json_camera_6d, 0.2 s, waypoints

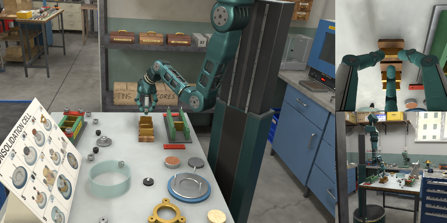R -106 -7 1435, -6 90 42, 90 23 -36, 28, tips 0 -22 153, 20 11 153, -19 11 153. Base. Camera 1538, 7 -90 -42
{"arm": {"position": [-0.106, -0.007, 1.435], "rotation": [0.426, -0.361, 0.830, 0.903, 0.232, -0.363], "gripper": 0.028, "thumb": [0.000, -0.022, 0.153], "index": [0.020, 0.011, 0.153], "middle": [-0.019, 0.011, 0.153]}, "base": [0.000, 0.000, 0.000]}

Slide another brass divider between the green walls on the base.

{"arm": {"position": [-0.106, 0.008, 1.443], "rotation": [0.426, -0.354, 0.833, 0.902, 0.240, -0.359], "gripper": 0.028, "thumb": [0.000, -0.023, 0.153], "index": [0.021, 0.012, 0.153], "middle": [-0.019, 0.011, 0.153]}, "base": [0.000, 0.000, 0.000]}
